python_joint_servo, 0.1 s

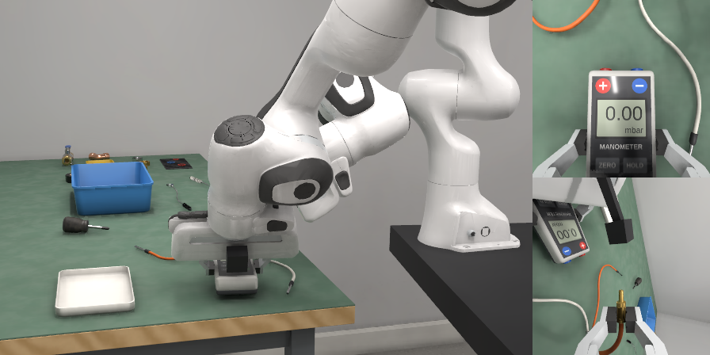R joints 69 6 -30 141 -125 38 -103, 512 -61 145, 90 5 -44, 43 -24 87, 9. L joints -10 33 37 126 28 17 86, 571 65 33, 1 -49 -87, -100 -2 0, 65. Camera 622 1207 418, -9 -98 -20, -100 9 1
right.servo_j([1.210, 0.104, -0.528, 2.467, -2.179, 0.664, -1.795])
right.gripper.move(0.009)
left.servo_j([-0.170, 0.571, 0.652, 2.195, 0.486, 0.304, 1.502])
left.gripper.move(0.065)

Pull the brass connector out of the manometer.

right.gripper.move(0.000)
left.servo_j([-0.163, 0.591, 0.648, 2.194, 0.486, 0.284, 1.493])
left.gripper.move(0.055)
